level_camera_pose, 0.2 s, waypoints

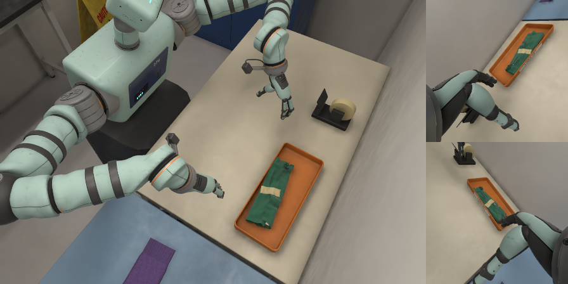R -42 716 310, -20 94 27, 95 26 -18, 81, tips 10 -25 96, 18 94 102, 3 97 104. L 169 723 574, -20 97 9, -71 -21 67, 81, tips 13 10 103, 18 -89 104, 4 -89 105. Base. Camera 883, -1 85 52, 100 1 0
R490679328480594527595526482081t500500500i500500500m500500500 L542681394480597509429479567081t500500500i500500500m500500500 B500500500

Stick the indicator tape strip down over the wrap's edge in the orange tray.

done
